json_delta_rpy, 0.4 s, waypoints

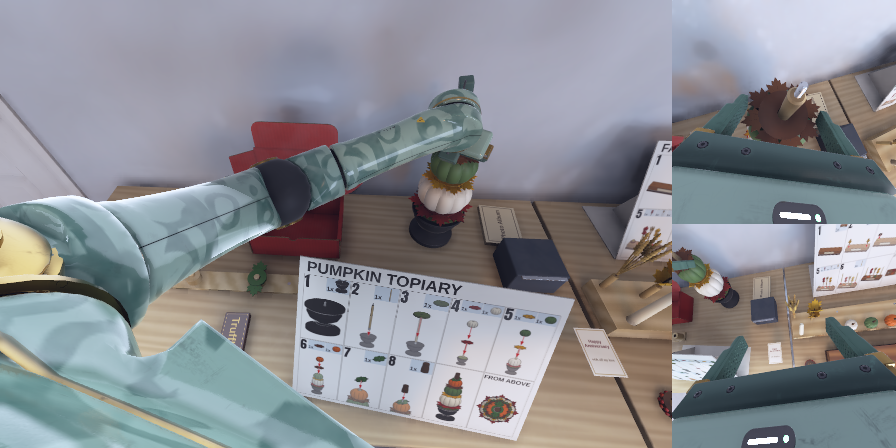R 598 -346 1209, 53 36 -76, 57 -82 0, 110. L 710 125 1064, 73 0 -68, 0 -100 0, 95. Base. Head 33 50. Camera 100 42 1476, 54 35 -77, 54 -84 0

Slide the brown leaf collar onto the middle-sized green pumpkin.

{"right": {"position": {"x": 0.3, "y": -0.1, "z": -0.2}, "rotation": {"roll": 0.2, "pitch": 0.0, "yaw": -0.5}}, "left": {"position": {"x": 0.0, "y": 0.0, "z": -2.0}, "grip": 0.97}, "base": {"forward": 0.2, "left": -0.2, "turn_left": 0.0}}
